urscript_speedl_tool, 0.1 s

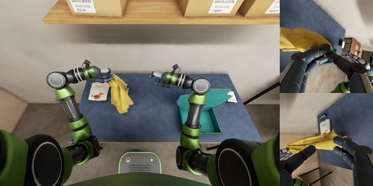R 81 517 411, -61 64 47, 70 71 -4, 35, tips 0 -30 140, 12 23 149, -12 22 149. L -159 493 415, 66 64 40, 66 -75 11, 0, tips 0 7 144, 12 -3 146, -12 -3 146. Base. Head 0 58. Camera 980, 0 85 53, 100 0 0

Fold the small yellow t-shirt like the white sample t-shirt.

speedl(in_tool([-0.055, 0.043, 0.041, 0.17, 0.15, -0.51]), a=5) # right
rq_move(128) # right
set_thumb([0.000, 0.010, 0.017]) # right
set_index([0.000, 0.000, 0.000]) # right
set_middle([0.000, 0.000, 0.000]) # right
speedl(in_tool([-0.002, 0.026, -0.018, -0.23, -0.14, 0.07]), a=5) # left
rq_move(255) # left
set_thumb([0.000, 0.000, 0.000]) # left
set_index([0.000, 0.000, 0.000]) # left
set_middle([0.000, 0.000, 0.000]) # left
set_base([0.000, 0.000, 0.00])
set_head([0.00, 0.00])
